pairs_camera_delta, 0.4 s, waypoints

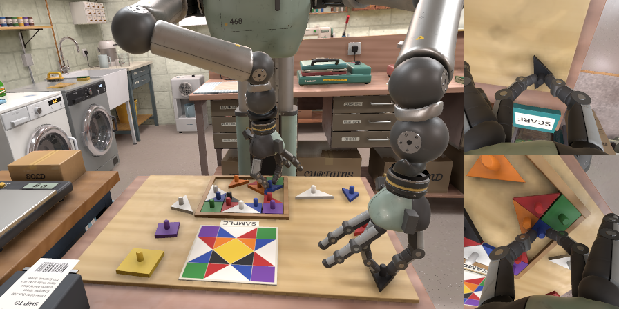R 103 71 921, 14 90 42, 79 -36 50, 13, tips 0 -17 145, 23 94 137, 0 14 147, -23 95 135. L 264 192 585, -5 93 37, 99 9 -11, 9, tips 0 14 146, 23 -102 129, 0 -13 147, -23 -100 132. Base. Camera 1243, -6 -93 -36

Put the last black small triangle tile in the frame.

R: position x=-2 y=-18 z=-7 grip=+11 thumb thumb_x=+0 thumb_y=-5 thumb_z=+0 index index_x=+0 index_y=+8 index_z=-7 middle middle_x=+0 middle_y=+5 middle_z=+0 ring ring_x=+0 ring_y=+7 ring_z=-5 | L: position x=+0 y=+0 z=+0 grip=-9 thumb thumb_x=+0 thumb_y=-4 thumb_z=-1 index index_x=+0 index_y=+6 index_z=+5 middle middle_x=+0 middle_y=+5 middle_z=-2 ring ring_x=+0 ring_y=+1 ring_z=+0 | base forward=+0 left=+0 turn_left=+0.0
